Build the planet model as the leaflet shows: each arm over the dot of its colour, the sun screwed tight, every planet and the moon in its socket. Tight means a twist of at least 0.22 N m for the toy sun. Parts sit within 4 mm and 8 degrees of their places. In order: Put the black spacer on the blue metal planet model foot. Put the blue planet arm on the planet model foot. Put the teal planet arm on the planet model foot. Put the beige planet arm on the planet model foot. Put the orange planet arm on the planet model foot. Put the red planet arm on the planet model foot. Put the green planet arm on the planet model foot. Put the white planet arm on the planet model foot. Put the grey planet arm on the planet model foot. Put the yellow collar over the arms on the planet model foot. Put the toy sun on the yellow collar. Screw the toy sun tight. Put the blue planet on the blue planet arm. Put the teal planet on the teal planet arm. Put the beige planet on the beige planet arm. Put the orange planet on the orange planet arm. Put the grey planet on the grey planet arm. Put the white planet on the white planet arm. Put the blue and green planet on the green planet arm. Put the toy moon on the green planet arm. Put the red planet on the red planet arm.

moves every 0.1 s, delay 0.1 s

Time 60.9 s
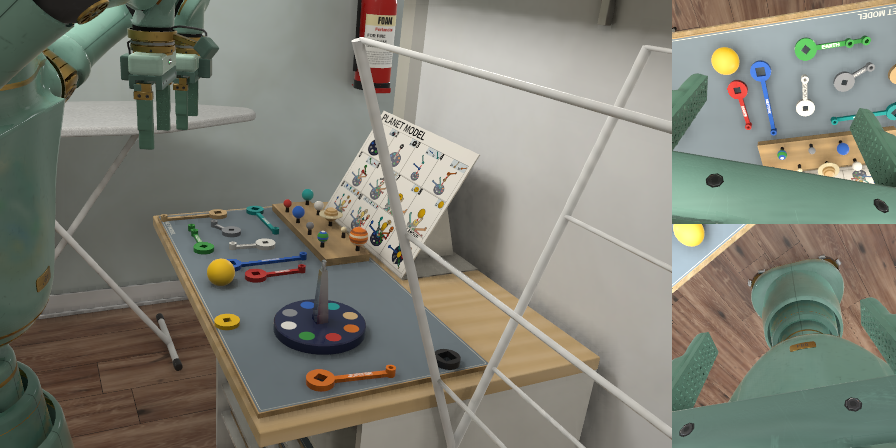C521 R436564500500600499505499400110e434503427 L435571567501600500496500600110e393523625

hold
B501498501
B505493502
R500500499 L500500499 B509487505
B513480507
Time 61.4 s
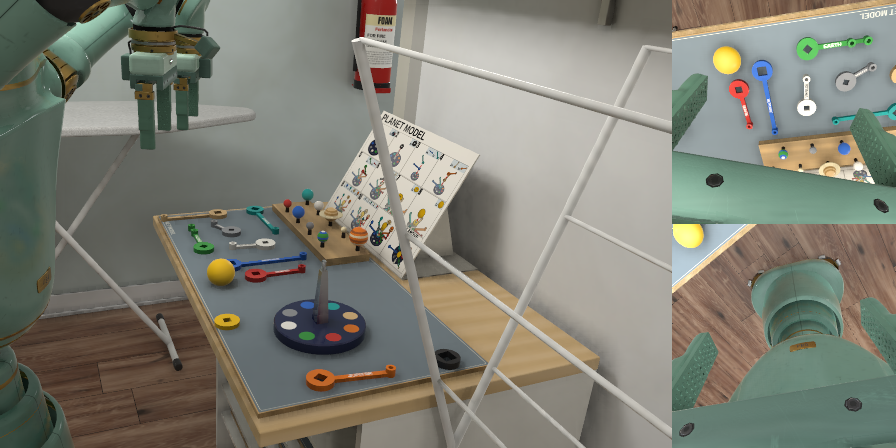C521 R437564499500600499505499400110e435503426 L436571565501600500495500600110e394523624

B517475509
B521470511
B523467512
B524465513
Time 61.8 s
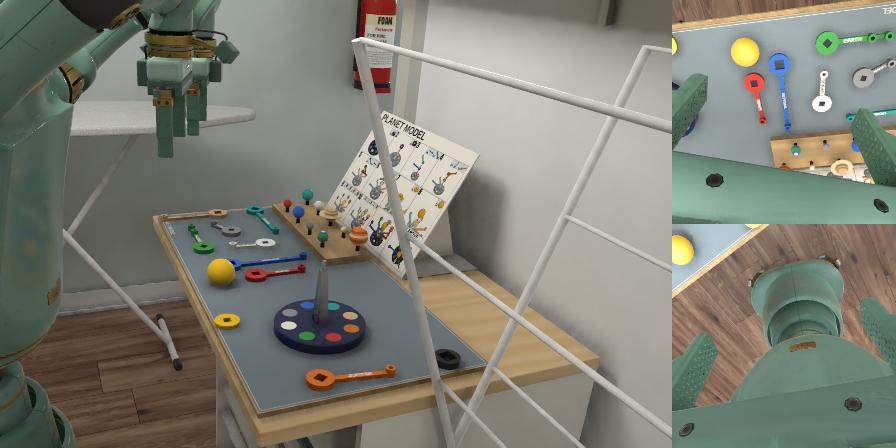C521 R446564490500600499508499400110e445503418 L442571556501600500492500600110e398523615

B525463513
B525464513
B524465513
B521469511
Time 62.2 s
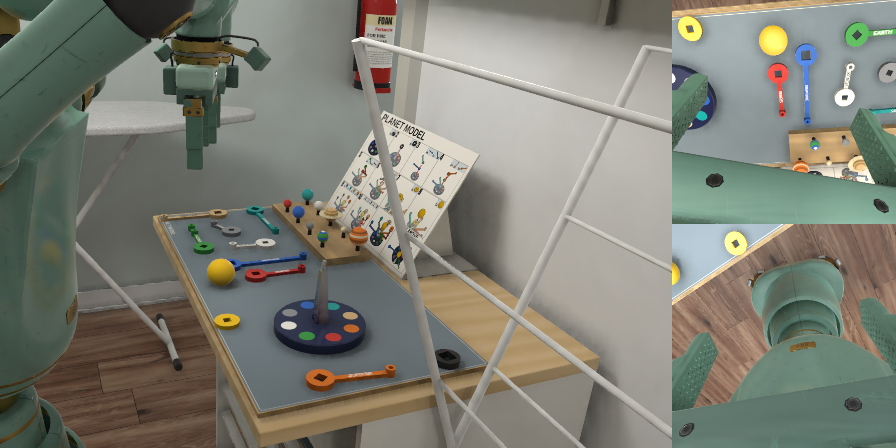C521 R458564478500600500512500401110e460503407 L452571544501600500488500599110e405523602

B519473510
B516478508
B511484506
B506490503
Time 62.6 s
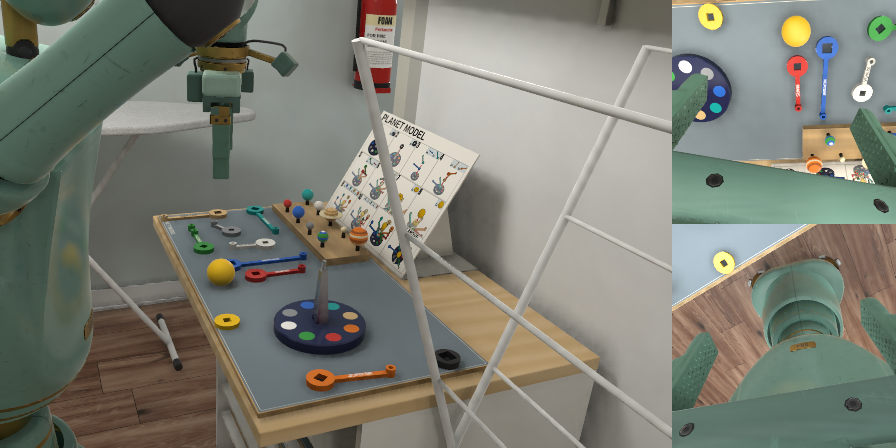C521 R467564470500600500515500401110e471503399 L459571537501600500485500599110e411523592

hold
hold
hold
hold
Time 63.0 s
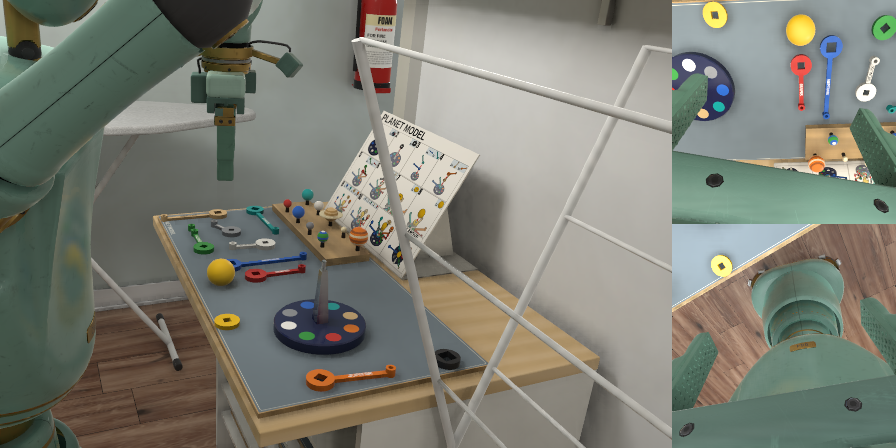C521 R468564469500600500515499401110e473503397 L459571536501600500485500599110e412523590

hold
hold
hold
hold
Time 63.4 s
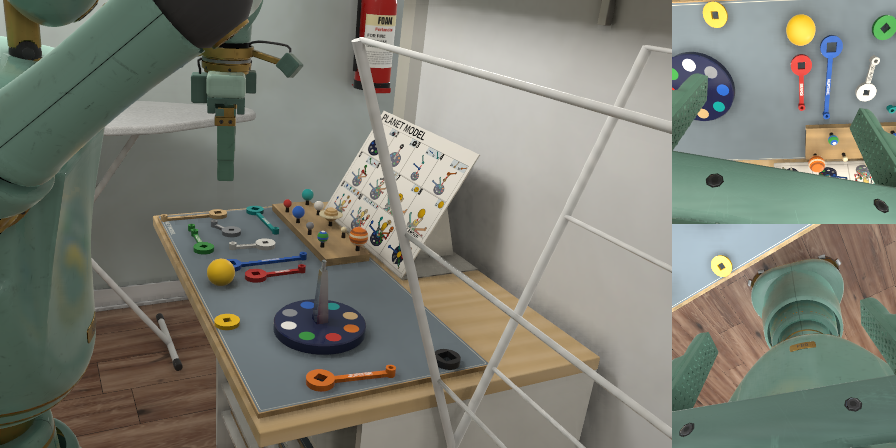C521 R468564469500600499515499401110e473503397 L459571536501600500485500599110e412523590

hold
R501503488 L507505495500508501500
R503507475 L517511490500518503493
R506511459501500500500 L528518483500529505500
R507514447 L537523479500538506495
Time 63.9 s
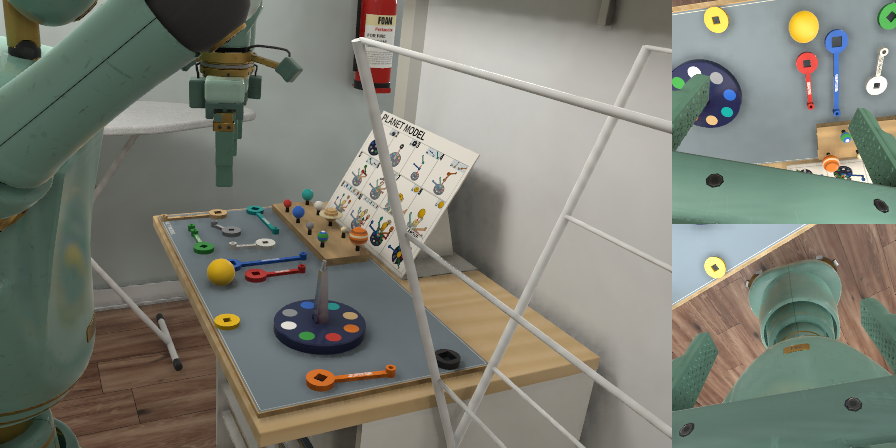C521 R468565464500600500515500401110e474505392 L463574534498600500498500600103e417523588

R508516441 L541526477501543506500
R508516439 L541527477502545505495
R507516439 L542528477503545504500
R507517439 L544528477505545504495
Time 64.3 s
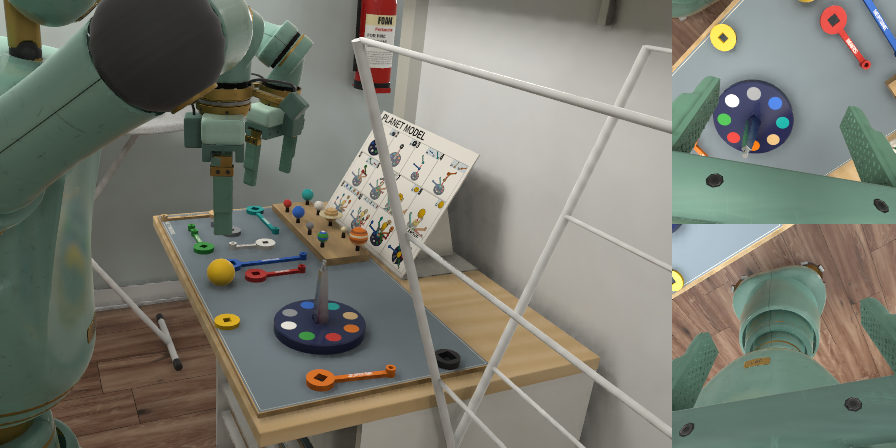C521 R472572440500600501515501401110e471513366 L480585524490599507557500582093e441527577

R507517438 L544527478506545503500
R507517438 L545527478506546501495
R507516438498500500500 L546527478506546500500
R507516439 L547527477506545499495
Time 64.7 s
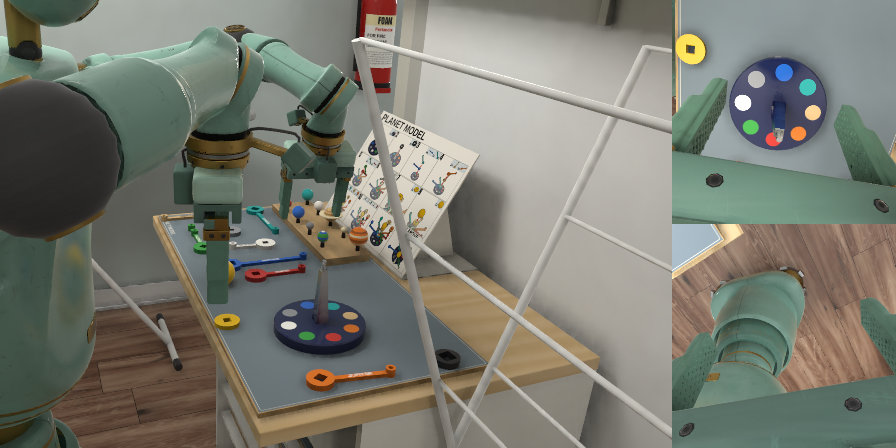C521 R475580413500600502516502401110e458528341 L500597514493597522596501526083e461538560

R507517440 L548527477506546497500
R507515444 L548527476506545496495
R505511456 L549527476506545495500
R504508470 L549526475506546494496
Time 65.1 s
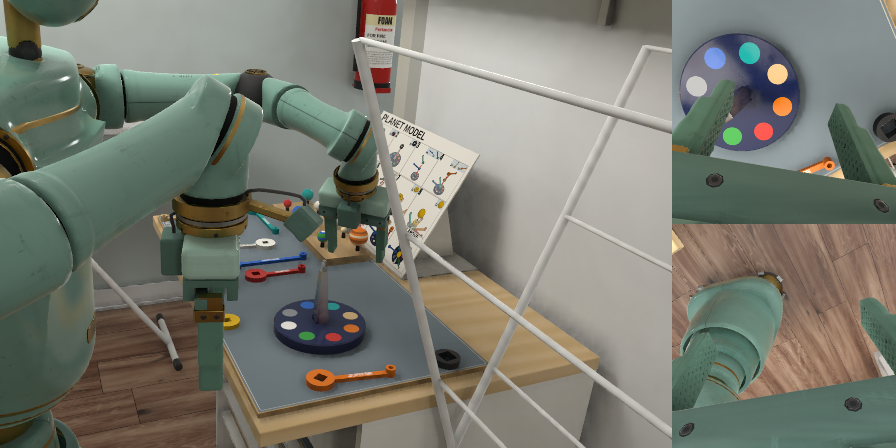C521 R478587387500600501516501401110e439546327 L521609504512595529591501460073e470555545

R502504485 L548526475504546492500
L548526473503546491495
L547524473502544491500
L544522474501541491500
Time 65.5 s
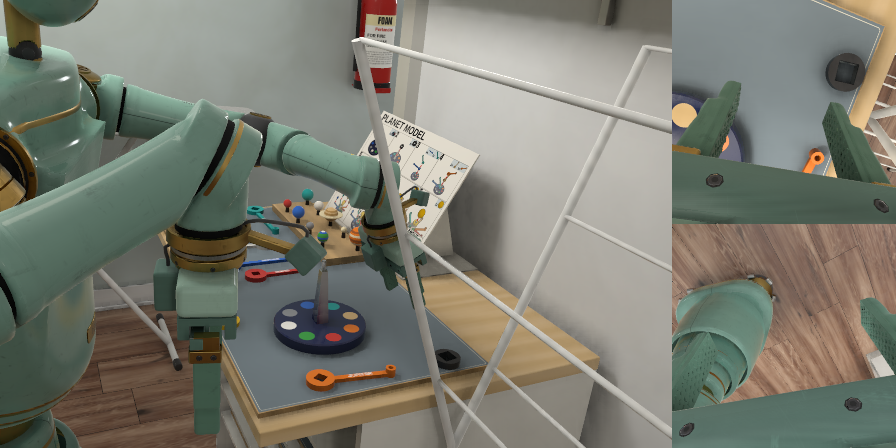C521 R479589379500600501516501401110e434551324 L542622493536591519545501411064e471571533

L534517480500533492500
L523510486500523493500
L512504493500511495500
L505500499499504497497
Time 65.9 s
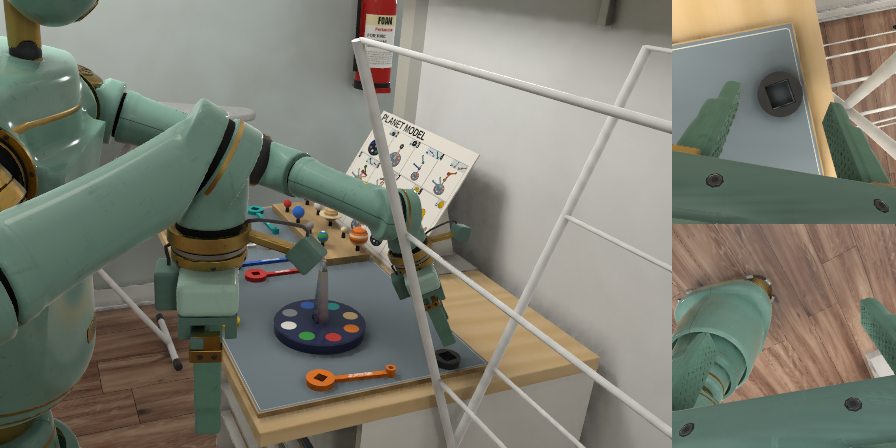C521 R479589379500600500516500401110e434551325 L557630483548588499497500400064e471576525

L501498500499501499497
hold
hold
hold
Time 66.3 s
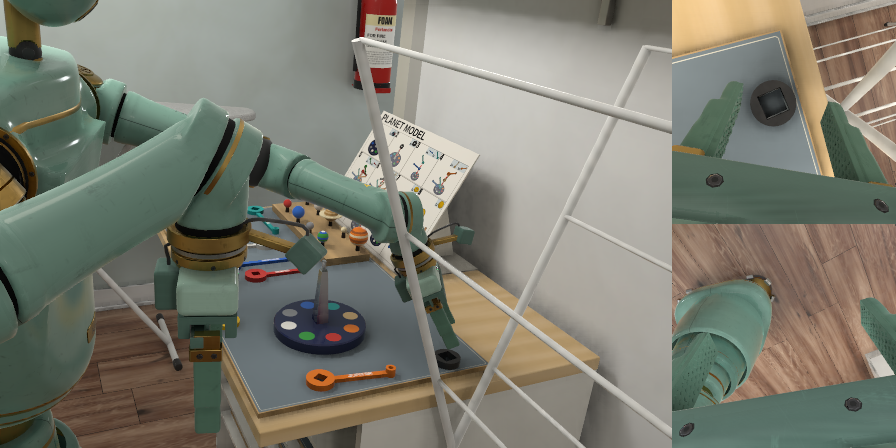C521 R479589379500600500516500401110e434551325 L558630483550587497494500400061e471576525

hold
hold
R499499500
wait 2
R500499500 L501506502
L502513503
L503520502
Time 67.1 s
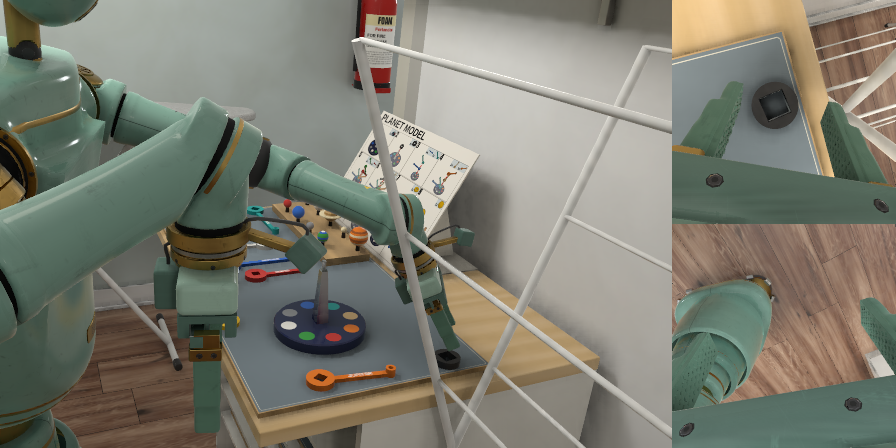C521 R479589379500600500516500401110e434551325 L558632484550587497494500400061e470576524

L503524502
L502521502
L500515501
L499508501
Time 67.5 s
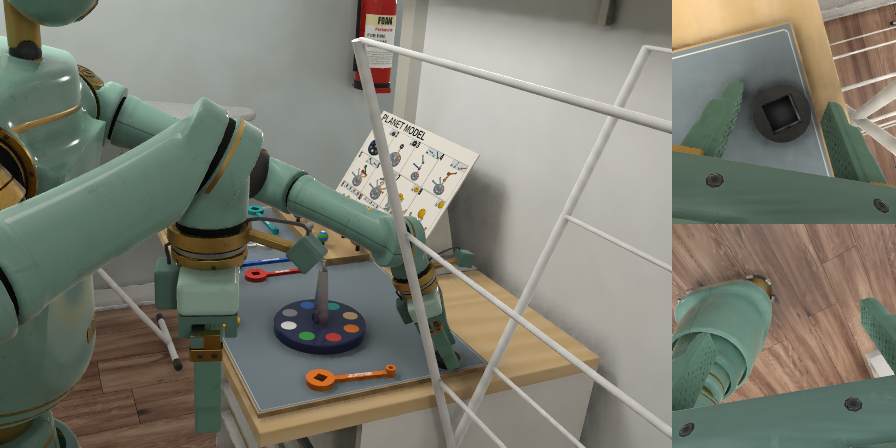C521 R479589379500600500516500401110e434551325 L560641484550587497494500400061e469580520

L500502500
hold
hold
L500500500500500500460
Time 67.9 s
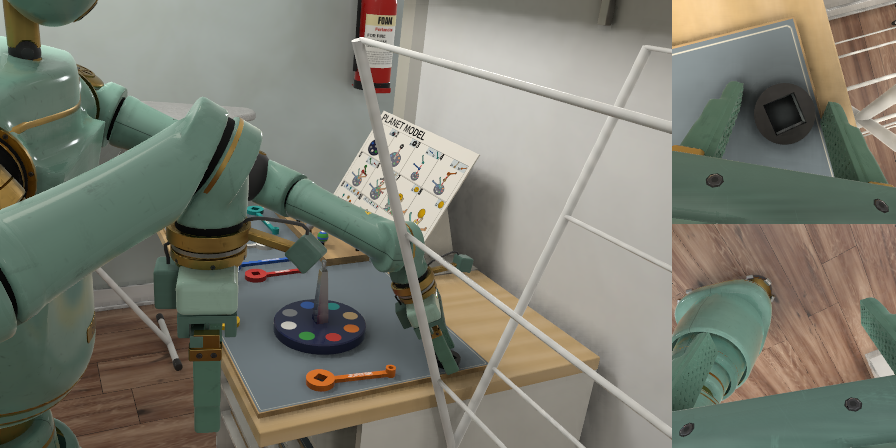C521 R479589379500600500516500401110e434550325 L560643484550587497494500400061e469581519

L500500500500500500460
L499500499500500500460
L499500499500500500490
L500500500500500500490
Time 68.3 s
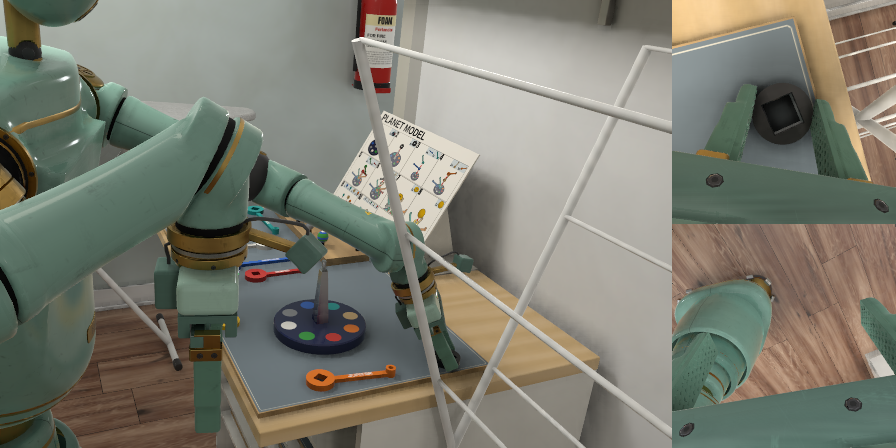C521 R479589379500600500516500401110e434551325 L559643484550587497494500400042e469581518

L500500500500500500490
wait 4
L499489500
L498477501499498500500e503489515
L491464504499493500500
L481456508500486501500
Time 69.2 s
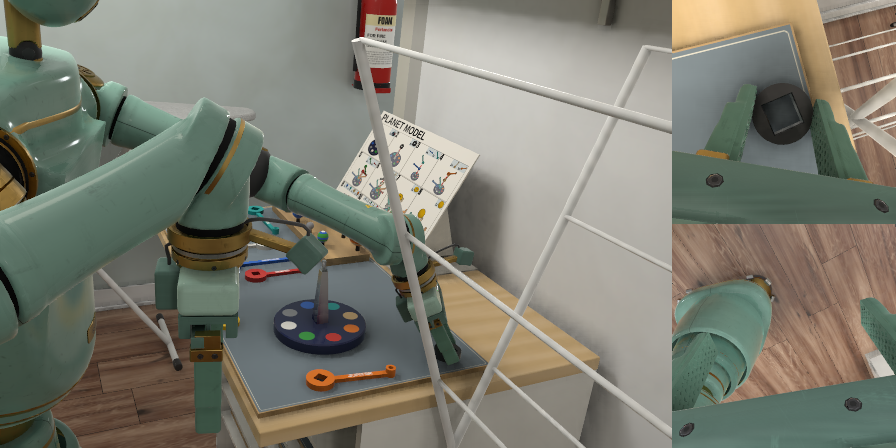C521 R480589379500600500516500401110e434551325 L559638484550586497495500400042e470579522

L467458513500474501500
L455466518500465501500
L448471521501460501500e500485518
L445474521501458502500e502479511
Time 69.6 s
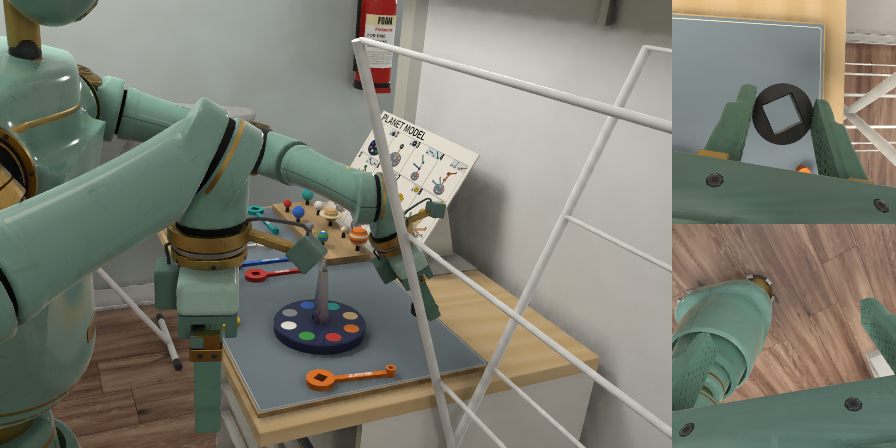C521 R479589379500600500516500401110e434551325 L546621489549586514531498405042e470573535

L443476520501457502500e504471507
L443476520502457502500e504459505
L445476520502458503500e502448503
L448478518501461503500
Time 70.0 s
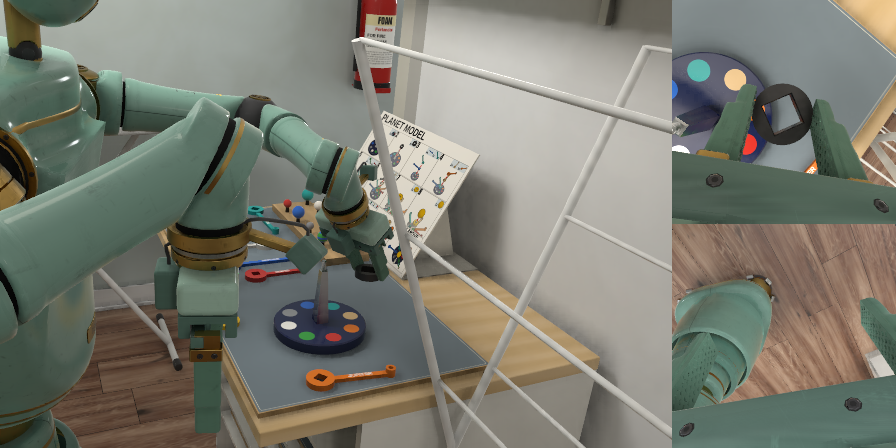C521 R479589379500600500516500401110e434551325 L522610498532586539580498440042e471560540

L462491512501472502500
L478503507501483501500
L491505503500492501500
hold
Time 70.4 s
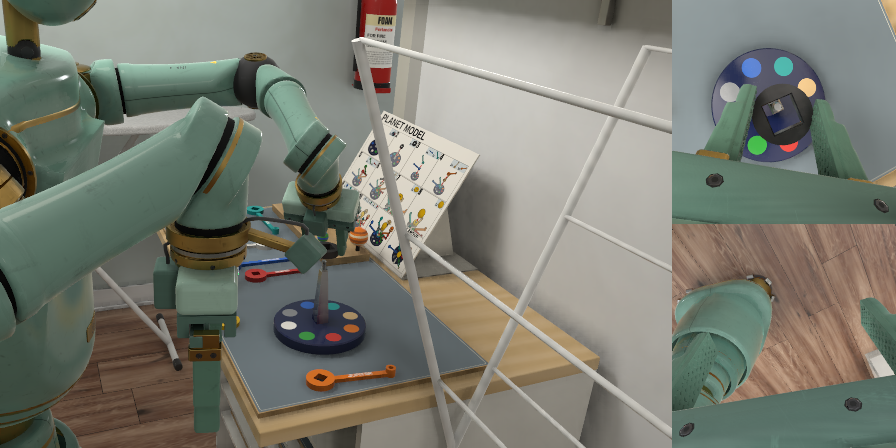C521 R479589379500600500516500401110e434550325 L505606504512586549598499478042e470545541

hold
hold
L501510502500499500500
L502521503
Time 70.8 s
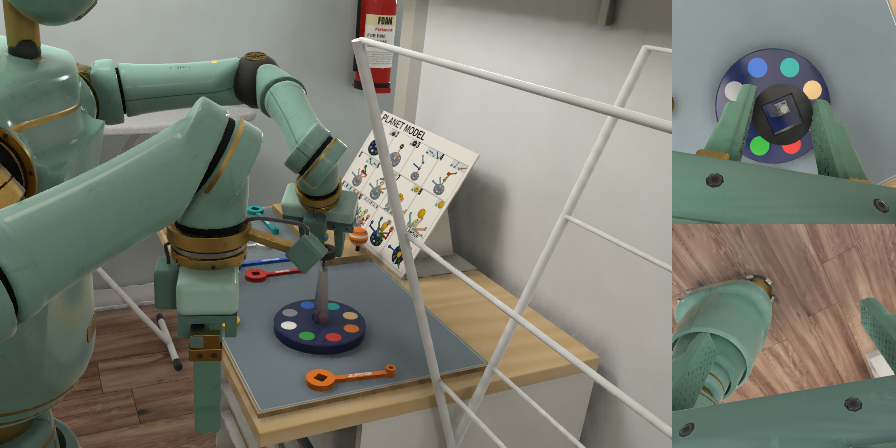C521 R479589379500600500516500401110e434550325 L505606504510587549598500481042e470545541

L501529502
L500534501500500500500
L499537500
L499537500e499532499
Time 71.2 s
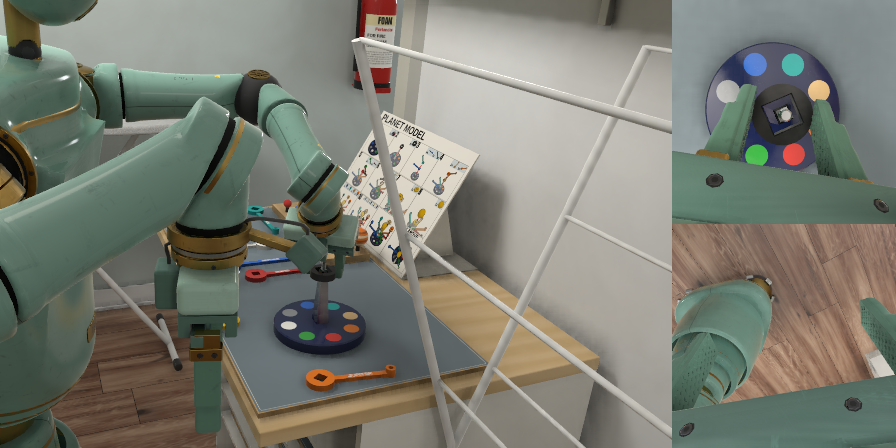C521 R479589379500600500516500401110e434550325 L505619505509586549598500482042e471554541

L499534500
L499529500
L499521500
L499514500
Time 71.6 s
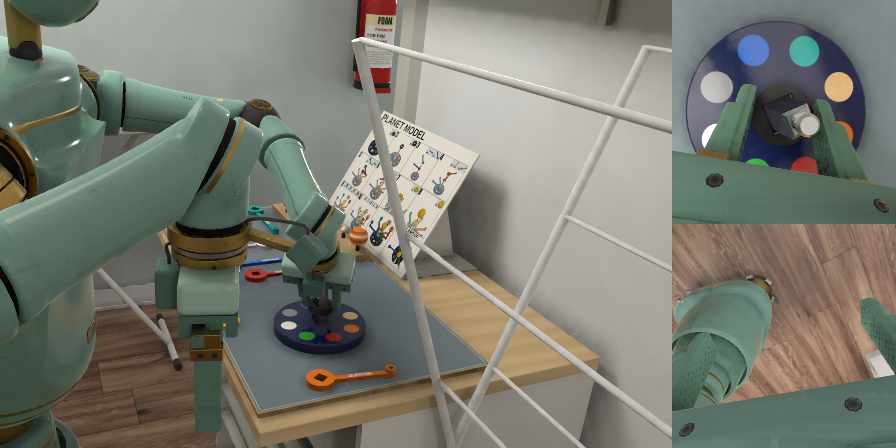C521 R480589379500600500516500401110e434551325 L505633505509586550598500482042e470566540

L499506500
L499502499
hold
hold
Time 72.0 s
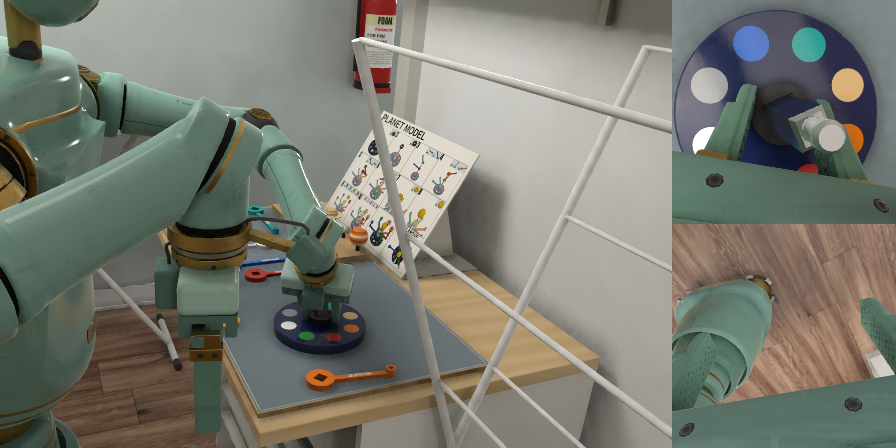C521 R479589379500600500516500401110e434551325 L506637505509586550598500482042e470569539

L499499500500500500514
hold
hold
hold
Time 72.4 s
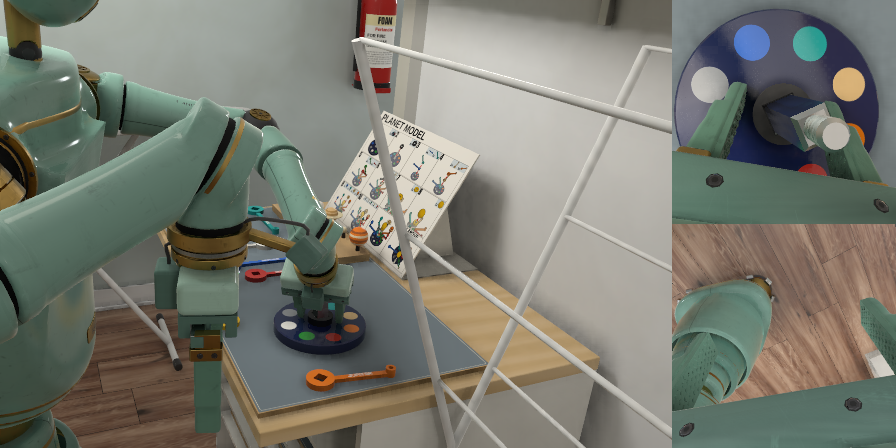C521 R479589379500600500516500401110e434551325 L505638505509586550598500482056e470569539

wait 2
L499488500
L499474500
L500459500500500501500
L498449503500497501500
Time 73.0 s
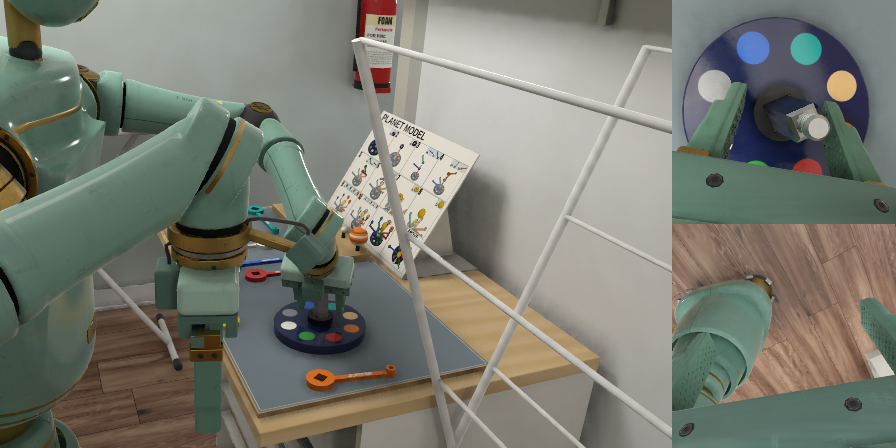C521 R479589379500600500516500401110e434551325 L505632505510586549598500482056e470565540

L489452512500486500500
L479465523500474500500
L471486532500464501500
L467504536500457501503e488488526
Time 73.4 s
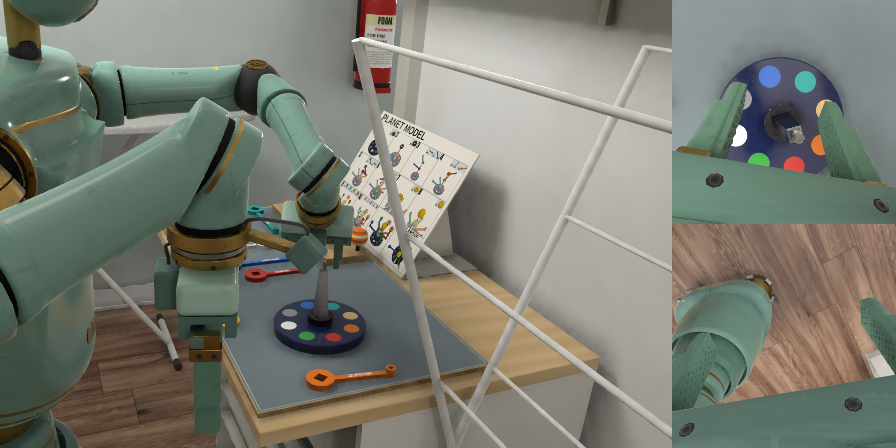C521 R479589379500600500516500401110e434551325 L501613510500587550600499502056e469547545

L465512537501454501500e485495531
L465513536501455501500e482498534
L465513535500454501500e477501539
L465513535500454501500e472503541
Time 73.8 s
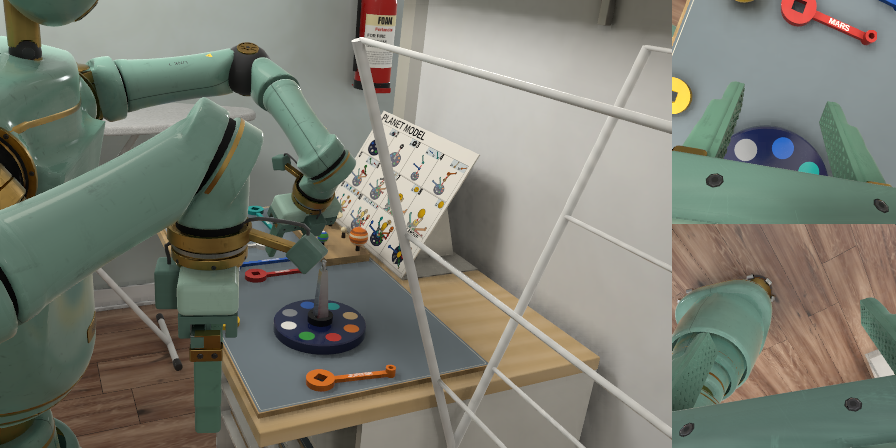C521 R479589379500600500516500401110e434550325 L486617526469587539578500563059e463543558

L466514535500455501500e465506544
L468514534500455501500
L469513533500455501500
L470513532500456500503e446515540
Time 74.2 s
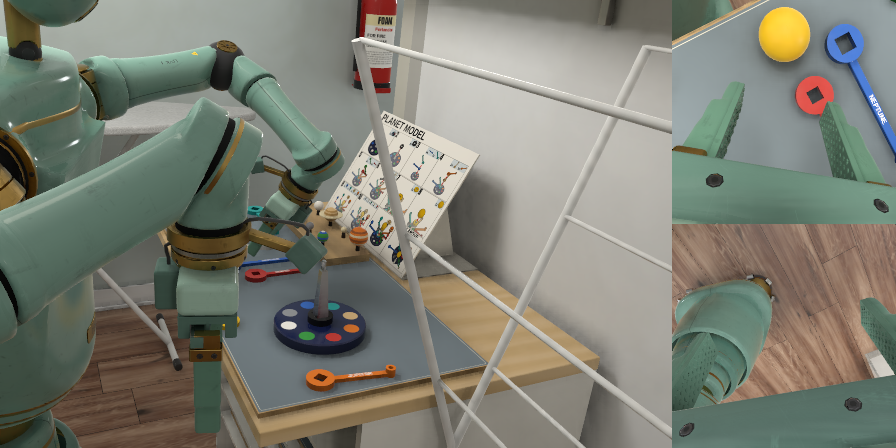C521 R479589379500600500516500401110e434551325 L472623541451587509520500598059e448545577

L472513532500457500500e443518535
L475512530500460500500
L481509523501469500500
L487505515501480501500
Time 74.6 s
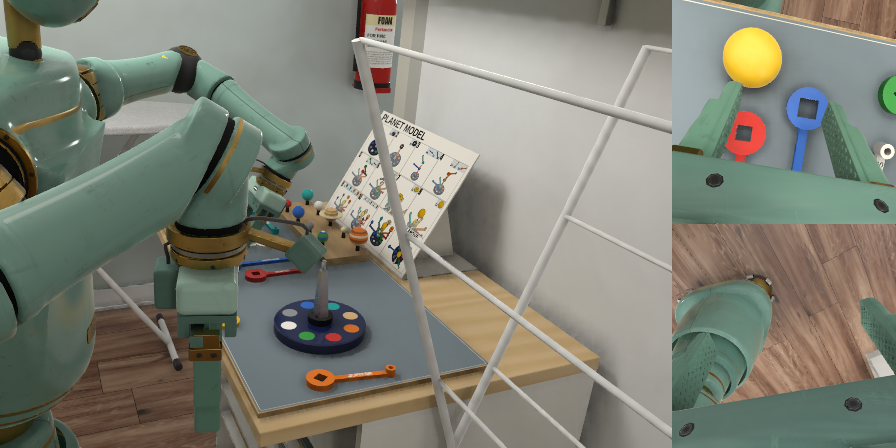C521 R479589379500600500516500401110e434551325 L459629555456587477455501589062e423551593

L493503508500490501500
hold
hold
hold
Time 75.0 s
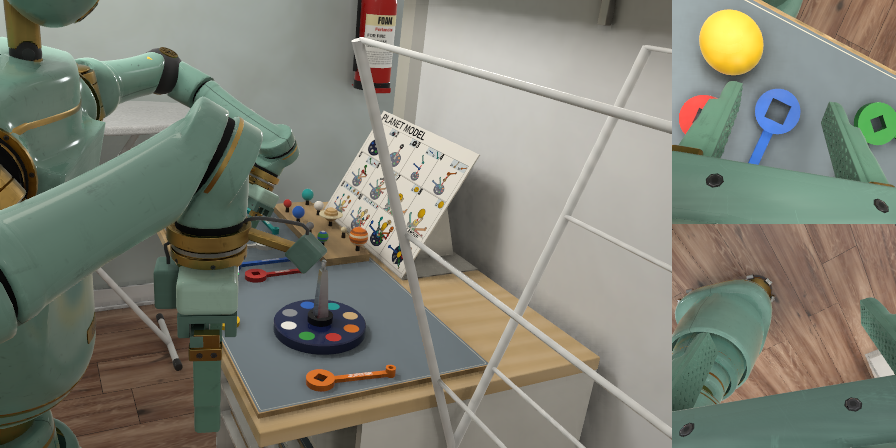C521 R479589379500600500516500401110e434551325 L456630559461587469439500579062e415553596

L500506500
L499514500
L499520500
L499523500
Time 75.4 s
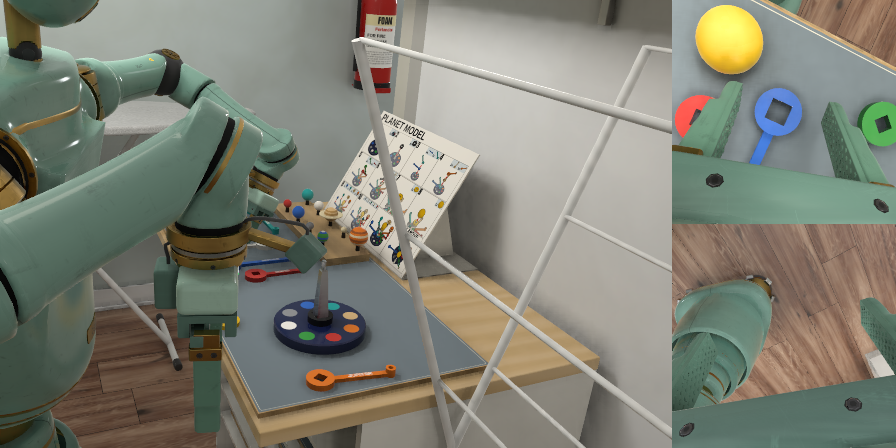C521 R479589379500600500516500401110e434551325 L456633559460587469439500579062e416554595

L500521500
L500515500
L500508500
hold
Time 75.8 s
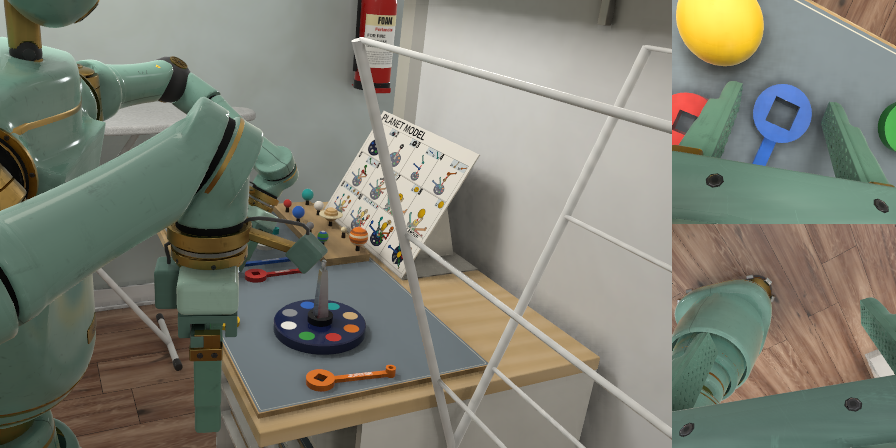C521 R479589379500600500516500401110e434551325 L456642559460586469439500580062e419557594

hold
L499499500501500499460
L499499500500500500460
L500500500500500500460
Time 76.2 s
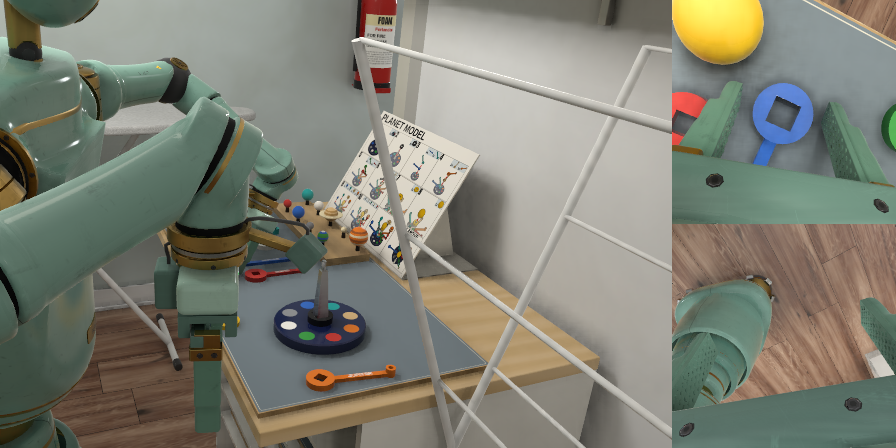C521 R479589379500600500516500401110e434551325 L456643559461587470439500579050e419557594

L500500500500500500490
L500500500500500500490
L500500500500500500490
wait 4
L500488500
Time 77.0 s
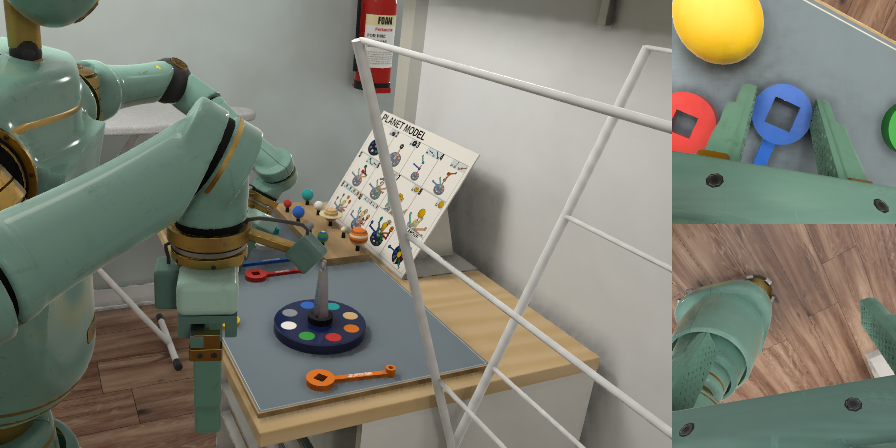C521 R479589379500600500516500401110e434551325 L456643559460587470439500579042e419557594

L500477499500503500500
L503473495500516500500
L507474491500529500500
R500500500 L511480488500538501500
